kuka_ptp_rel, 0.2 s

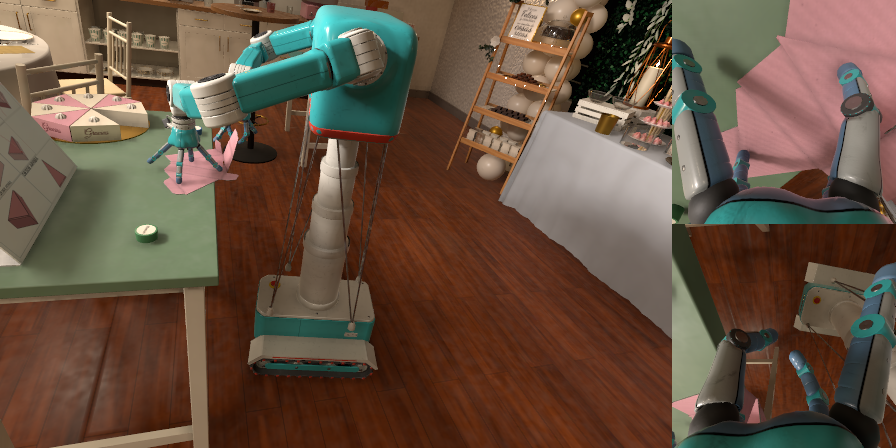R joints 57 42 -78 115 -119 80 120, 352 -141 811, 4 4 -100, -81 59 -1, 22, tips 0 -18 123, 95 0 109, 0 18 123, -99 0 106. L joints 65 34 -77 88 -109 78 -23, 459 132 812, 1 0 -100, 0 -100 0, 126, tips 0 72 123, 96 0 109, 0 -73 123, -96 0 109. Torso joints 471. Base. Camera 178 1215 1346, -14 -84 -52, -99 7 15

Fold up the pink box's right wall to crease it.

R: PTP_REL {A1 -2.28, A2 0.91, A3 -0.74, A4 -0.59, A5 -2.36, A6 -1.73, A7 0.44}
R: GRIP(21.7)
R: SET_ring({ring_x 1.6, ring_y 0.0, ring_z 2.6})
L: GRIP(117.0)
L: SET_middle({middle_x 0.0, middle_y -0.3, middle_z -1.1})
